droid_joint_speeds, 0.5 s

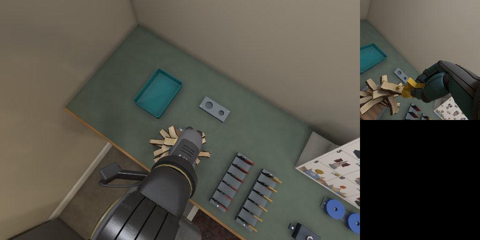R joints 17 -35 26 122 12 53 6, 360 118 373, 0 1 -100, 100 1 0, 7, tips 12 28 104, 17 47 105, 3 47 105. Torso joints 573. Base. Camera 333 113 729, 19 13 -97, 57 -82 0

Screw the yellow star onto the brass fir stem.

[0.02, 0.04, 0.12, 0.02, -0.02, -0.08, 0.09, 1.00, 0.000, 0.000, 0.000, 0.000, 0.000, 0.000, 0.000, 0.000, 0.000, 0.000, 0.000, 0.000, 0.000]
